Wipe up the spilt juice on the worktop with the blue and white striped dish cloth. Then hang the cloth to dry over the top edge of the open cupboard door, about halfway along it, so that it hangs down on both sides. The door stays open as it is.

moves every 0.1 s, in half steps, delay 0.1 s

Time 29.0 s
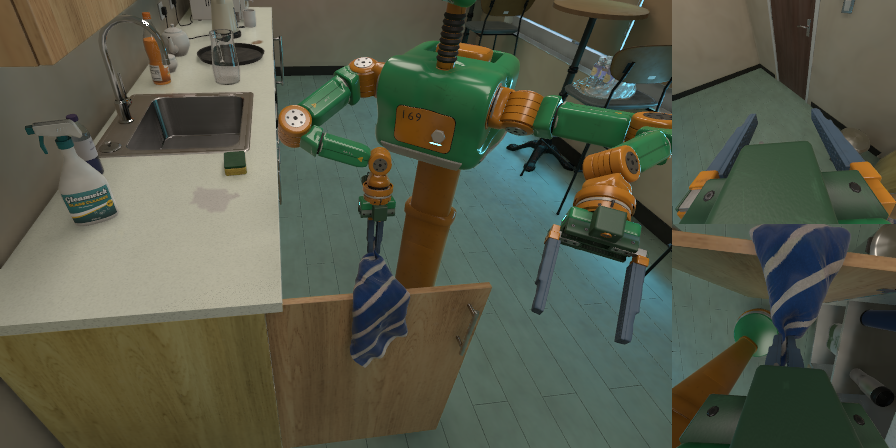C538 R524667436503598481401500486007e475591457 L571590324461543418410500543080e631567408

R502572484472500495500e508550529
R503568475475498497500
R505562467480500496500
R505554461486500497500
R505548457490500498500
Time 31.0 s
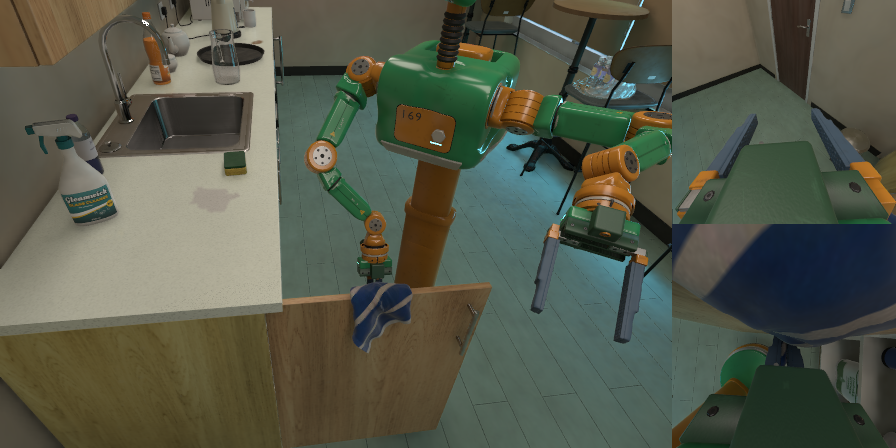C538 R526700418506591458401500486007e490611460 L571589324461543418410500543080e631567408

hold
hold
hold
hold
hold
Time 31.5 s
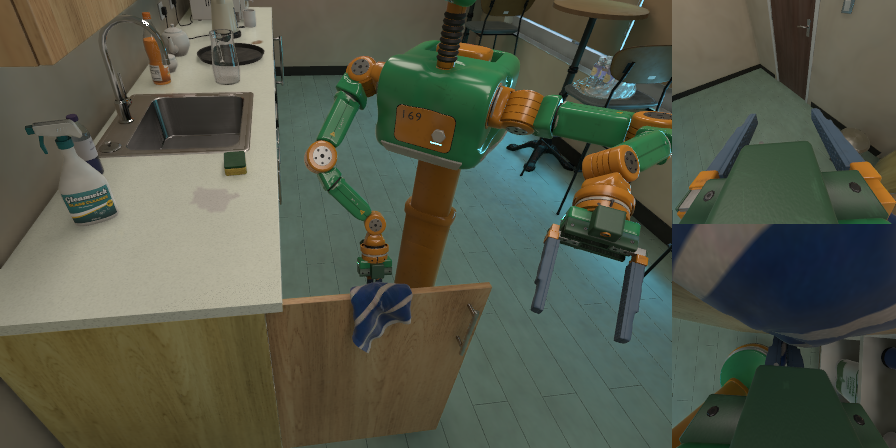C538 R526700418506591458401500486007e490611460 L571589324461543418410500543080e631567408

hold
hold
R499514502
R499524502500500500521
R499518504
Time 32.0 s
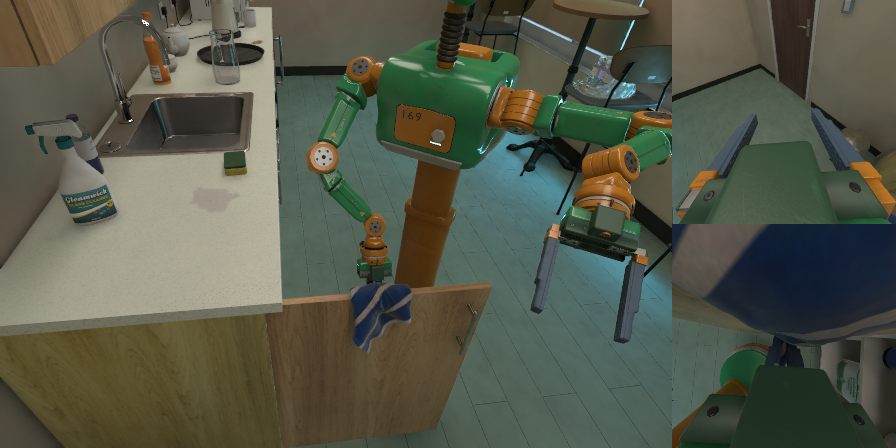C538 R526702418505591458401500486007e490612460 L571589324461543418410500543080e631567408

hold
hold
R499498502500500500520
hold
hold
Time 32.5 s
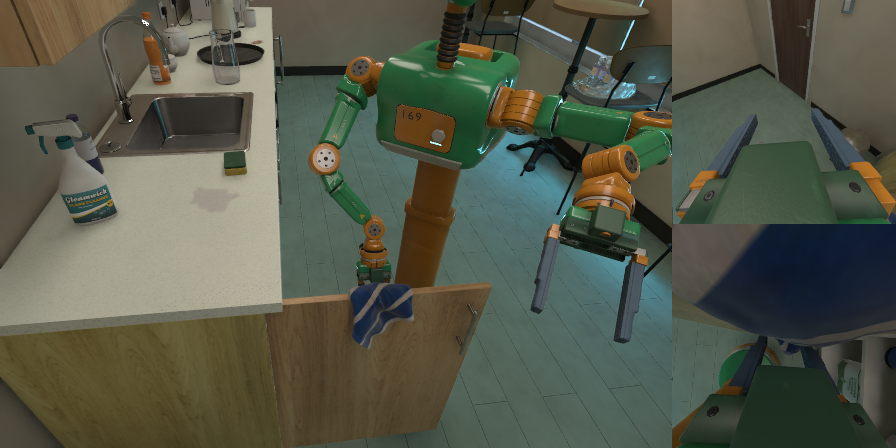C538 R526704418505591458401499486048e492613461 L571589324461543418410500543080e631567408

R501500503
R500498504
R498494516
R494490530503500499504
R492484546504500500500
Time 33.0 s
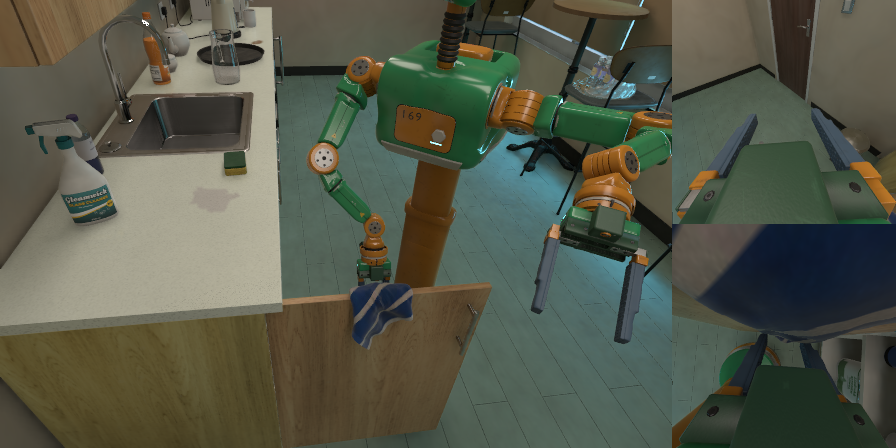C538 R526703420506591459401500486048e491613462 L571590324461543418410500543080e631567408

R490480558506500502503
R490478563506500502500
R491480559506500500500e472488515 L500498504
R492486546
R494490532504500501500
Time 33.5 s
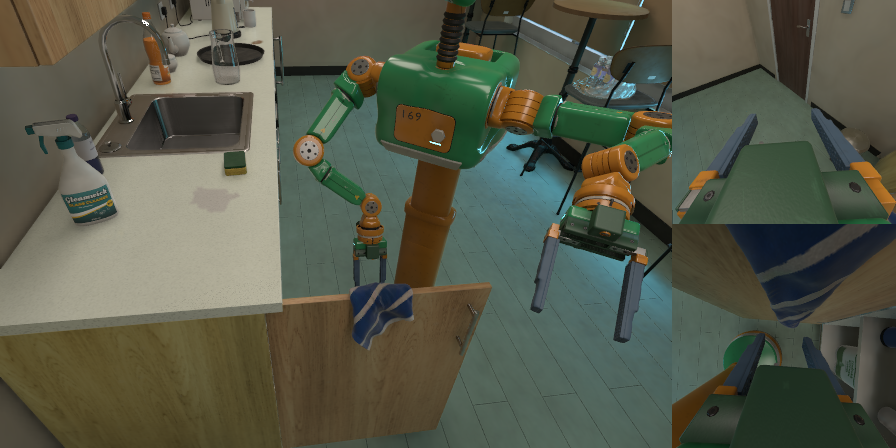C538 R524697434505593463401500486055e482611467 L571589324461542418410500543080e631567408

R497494518
hold
hold
hold
hold
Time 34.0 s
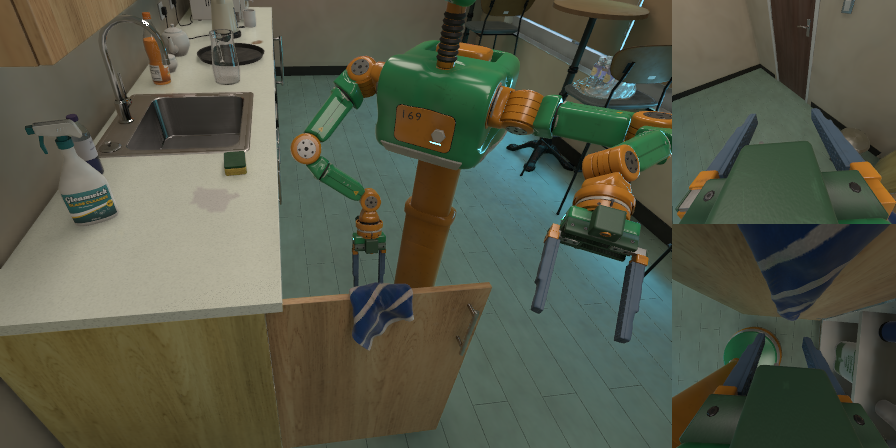C538 R523696437505593464401500486055e480610468 L571589324461543418410500543080e631567408

hold
hold
hold
hold
hold
